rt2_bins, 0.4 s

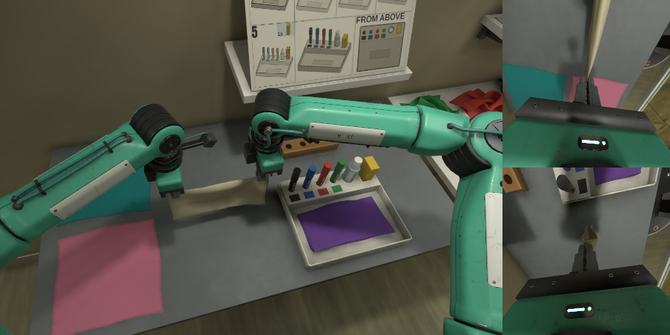R 585 -80 992, 0 0 -100, -100 0 0, 3. L 587 127 991, -1 0 -100, -100 1 1, 3. Base. Camera 217 88 1601, 53 -20 -82, -27 -96 6

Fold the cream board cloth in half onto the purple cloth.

0 113 101 131 128 128 128 244 113 101 131 128 128 128 243 128 128 128
